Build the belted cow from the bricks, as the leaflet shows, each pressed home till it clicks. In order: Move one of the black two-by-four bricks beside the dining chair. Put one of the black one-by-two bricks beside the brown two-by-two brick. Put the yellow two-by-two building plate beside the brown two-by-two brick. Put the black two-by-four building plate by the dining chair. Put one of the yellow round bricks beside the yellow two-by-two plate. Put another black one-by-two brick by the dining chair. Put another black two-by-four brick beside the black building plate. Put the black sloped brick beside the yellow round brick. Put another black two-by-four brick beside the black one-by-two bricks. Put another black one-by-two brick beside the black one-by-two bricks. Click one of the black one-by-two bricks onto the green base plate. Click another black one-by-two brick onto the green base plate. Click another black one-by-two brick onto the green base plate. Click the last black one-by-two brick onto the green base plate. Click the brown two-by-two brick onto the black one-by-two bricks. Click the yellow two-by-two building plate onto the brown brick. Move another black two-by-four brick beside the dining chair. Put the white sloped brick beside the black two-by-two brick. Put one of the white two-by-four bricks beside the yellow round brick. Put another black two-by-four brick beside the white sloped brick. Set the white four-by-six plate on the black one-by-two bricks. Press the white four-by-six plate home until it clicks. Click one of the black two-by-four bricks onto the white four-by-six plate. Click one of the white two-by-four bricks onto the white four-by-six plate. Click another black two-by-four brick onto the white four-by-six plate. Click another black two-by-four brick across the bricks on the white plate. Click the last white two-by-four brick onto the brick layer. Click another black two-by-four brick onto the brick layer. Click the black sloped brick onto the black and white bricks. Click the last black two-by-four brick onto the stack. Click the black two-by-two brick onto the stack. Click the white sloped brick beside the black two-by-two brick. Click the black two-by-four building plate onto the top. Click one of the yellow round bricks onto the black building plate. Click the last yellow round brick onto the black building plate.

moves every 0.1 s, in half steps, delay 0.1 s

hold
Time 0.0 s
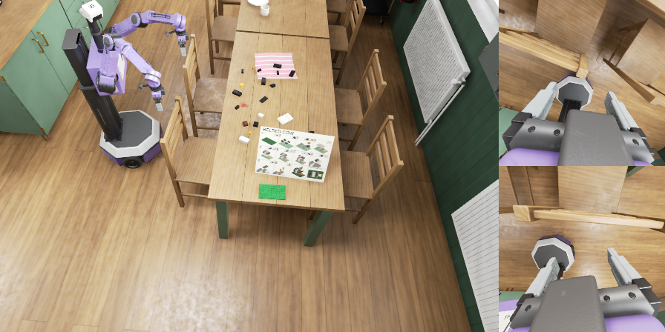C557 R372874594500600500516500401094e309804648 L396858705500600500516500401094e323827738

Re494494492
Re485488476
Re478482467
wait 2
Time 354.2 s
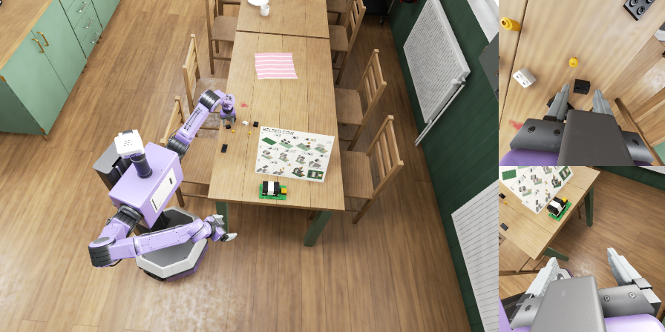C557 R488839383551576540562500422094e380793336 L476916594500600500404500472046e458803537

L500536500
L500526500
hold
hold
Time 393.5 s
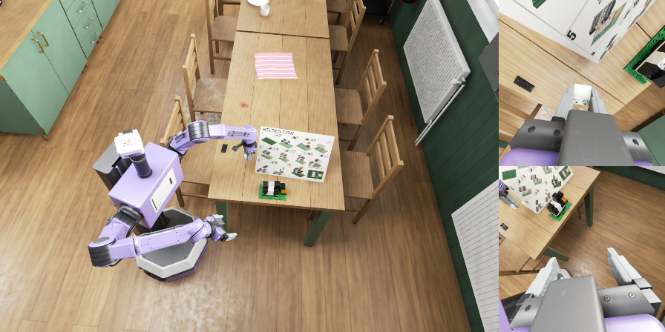C557 R488839383551576540562500422094e380793336 L514890509500600501533501406030e454790472

L621488405499530498500e550540490
L624488408499528498500e556544495
L625488410499528498500e563552501
L625488410499528498500e568560507
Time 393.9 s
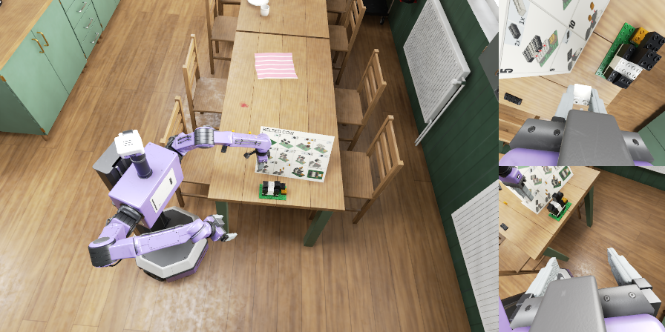C557 R488839383551576540562500422094e380793336 L532887494500600501518501402030e462797471

L626488411499528498500e571568512
L621492415499526498500e573578518
L613496421499524498500e574586522
L592512436499520498500e566586521
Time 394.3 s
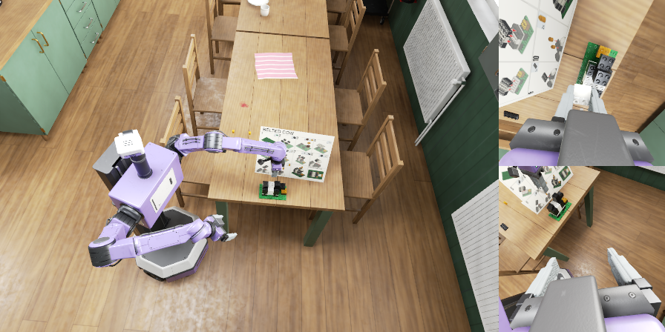C557 R488839383551576540562500422094e380793336 L549886482500600500505500400030e470804472

L565532457499514498500e550574513
L537540475
L517532490
hold
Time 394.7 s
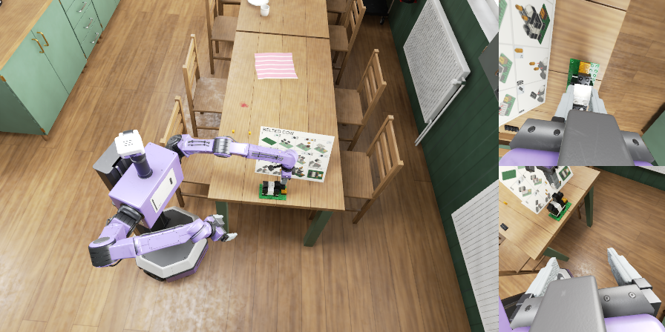C557 R488839383551576540562500422094e380793336 L561889473500600500496500400030e479816474

hold
L500502500
hold
hold
L498508501
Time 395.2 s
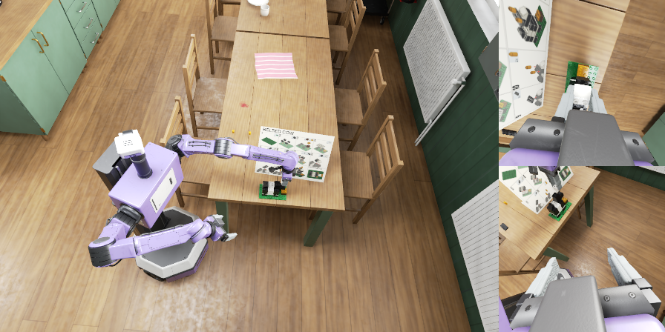C557 R488839383551576540562500422094e380793336 L562891473500600500495500400030e479818474

L497516500
L497524500
L496528498
L496528501
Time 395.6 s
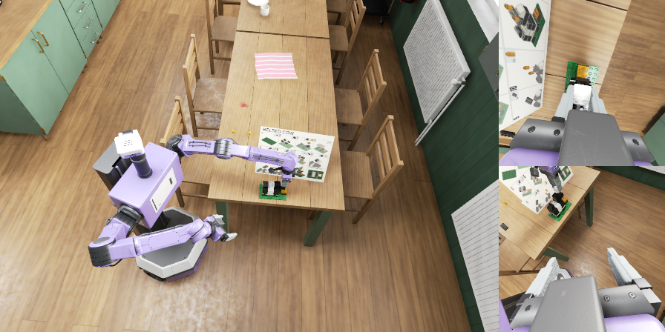C557 R488839383551576540562500422094e380793336 L561894473500600500495500400030e480819474

L496526501
L497520500
L497514500
hold
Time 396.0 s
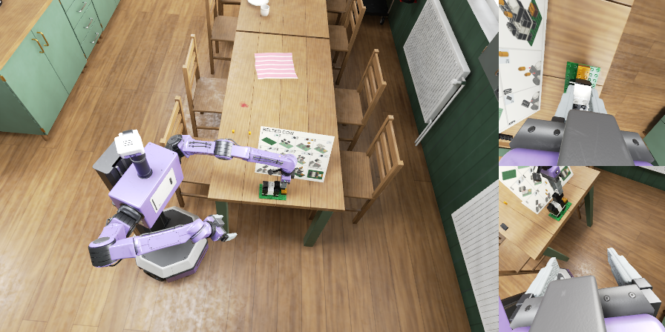C557 R488839383551576540562500422094e380793336 L561897473500600500495500400030e480820473

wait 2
L500506500
L500510500
L500514500
L500516500
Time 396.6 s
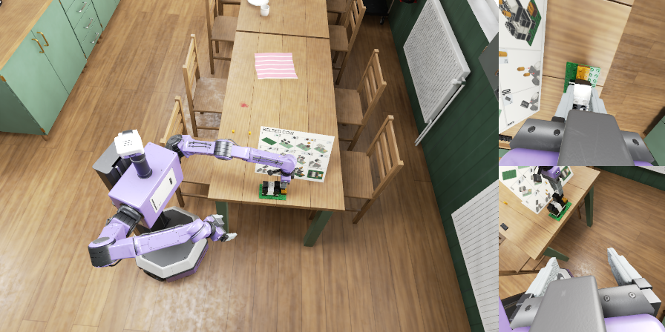C557 R488839383551576540562500422094e380793336 L561898473501600500495500400030e480820473

L500516500
L500516500
hold
hold
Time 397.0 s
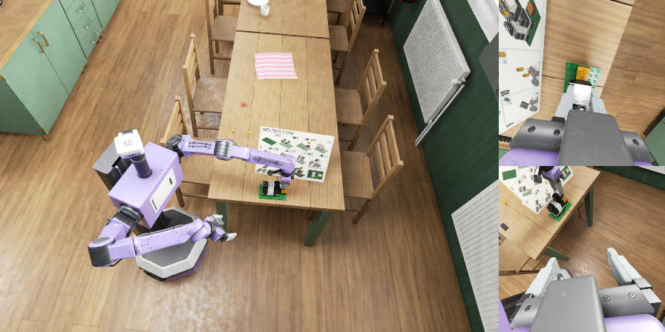C557 R488839383551576540562500422094e380793336 L561899473501600500495500400030e480820473

L500512500
hold
L500514500
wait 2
L500508500
L500502500
hold
L500502500500500500510
L500502500500500500509
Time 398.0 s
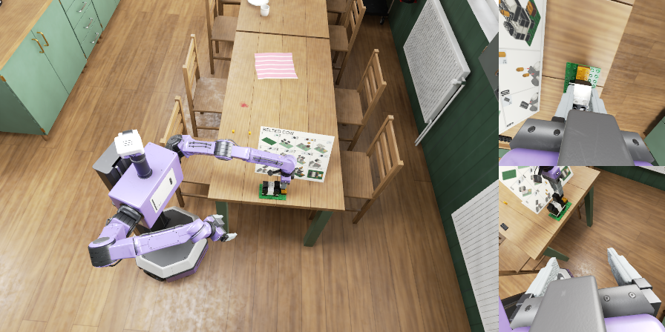C557 R488839383551576540562500422094e380793336 L561899473500600500495500400030e480820473

hold
hold
L500494500
L498470501
L492444503500500500540
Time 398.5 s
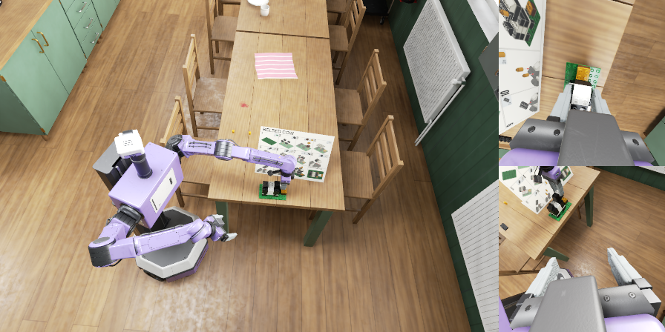C557 R488839383551576540562500422094e380793336 L561899473500600500495500400039e480820473

L461438514500502500540
L423448530500502500536
L388476544500504500500e421402471
L369500552e415410469
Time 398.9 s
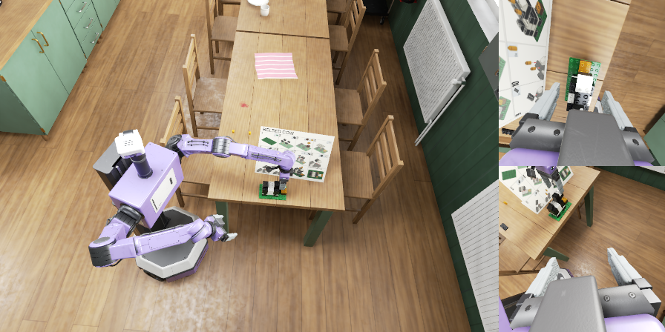C557 R488839383550576540562500422094e380793336 L554890475501600500495500400084e472808471

L362518555501504502500e417422472
L360524559e421432481
L359528562501504502500e427440492
L361528568e434446502
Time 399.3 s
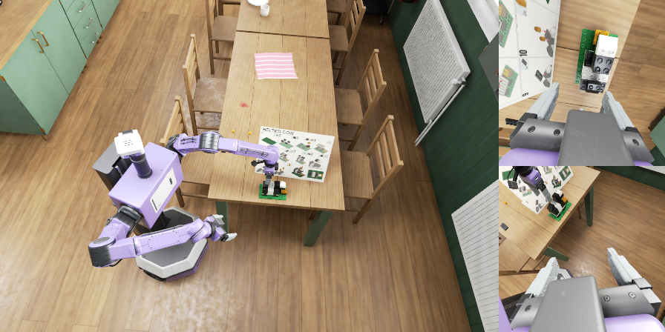C557 R488839383550576541562500422094e380793336 L534892484501600500493500400084e460796468

L366530575501504502500e444454512
L372530585501504502500e454458522
L380530594500504503500e467464532
L386530602500504503500
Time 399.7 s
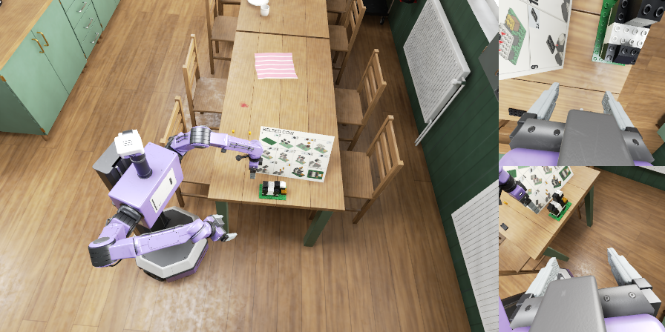C557 R488839383550576541562500422094e380793336 L513897496501600500491500400084e452789471

L394530609
L399530612501504502500
L405528618500504500500
L411528621e505486581
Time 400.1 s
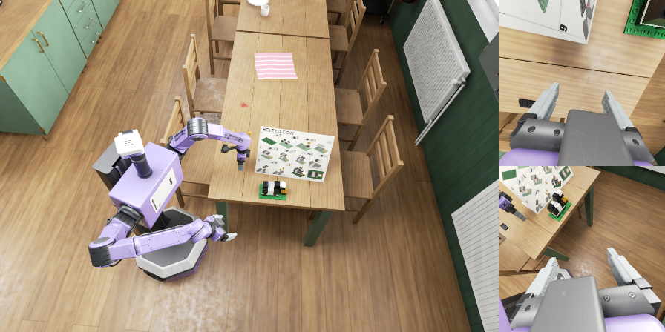C557 R488839383551576541562500422094e380793336 L497901512500600500489500401084e450785481

L414528626501504502500
L415530628501504502500
L418528628503504500500
L420528624503504500500
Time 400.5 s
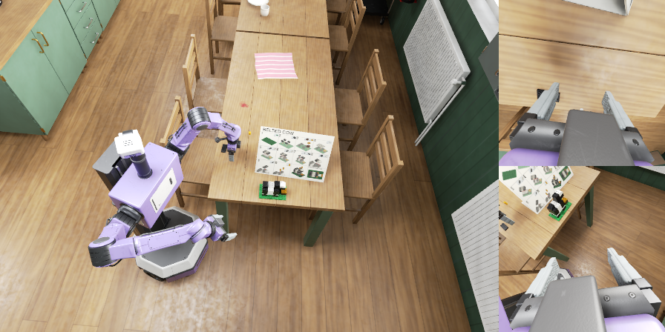C557 R488839383551576541562500422094e380793336 L486905529500600499487499401084e451784492

L430532610
L443534587
L465526556
L483516530
